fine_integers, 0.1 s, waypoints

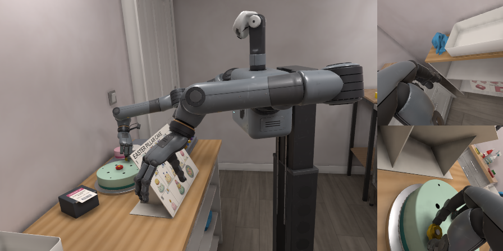R 655 -329 94, 18 11 -98, -23 97 6, 11, tips 17 26 123, 25 64 125, 6 45 63, -14 43 56. L 463 463 326, 0 0 -100, -91 -42 0, 96, tips 17 13 122, 29 -106 123, 6 -107 125, -18 -107 121. Base. Camera 443 1119 671, -9 -95 -29, -99 11 -8
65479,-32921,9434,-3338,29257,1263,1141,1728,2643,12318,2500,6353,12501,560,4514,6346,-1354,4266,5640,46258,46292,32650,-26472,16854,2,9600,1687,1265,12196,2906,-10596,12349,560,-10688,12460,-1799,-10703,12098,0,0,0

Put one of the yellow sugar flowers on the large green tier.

65371,-32950,8910,-3303,29291,1212,0,1769,3408,12111,2450,5554,12251,560,4517,6338,-1338,4216,5679,46313,46159,32659,-26465,16858,10,9600,1686,1264,12196,2906,-10596,12349,560,-10688,12460,-1799,-10703,12098,2,-1,-1
